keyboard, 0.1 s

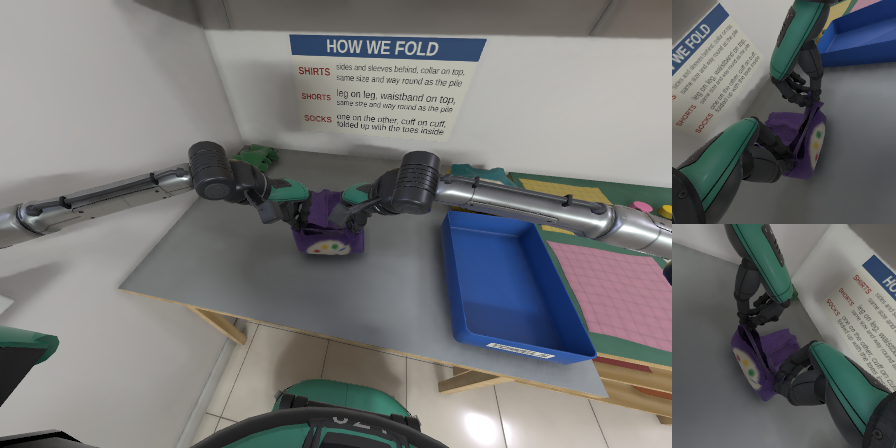R 35 377 316, -1 100 3, -47 -3 88, 1, tips 16 43 125, 22 57 125, 5 60 126, -13 53 121, -28 55 109. L -87 377 325, 2 100 2, -70 2 -72, 0, tips 14 -41 125, 22 -52 126, 3 -54 124, -12 -47 121, -27 -49 109. Base. Head 9 43. Camera 528, -1 76 65, 100 2 0

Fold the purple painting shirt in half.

R> d1 r4 w18 i2 j1 x1 L> d1 r4 w17 i1 l1
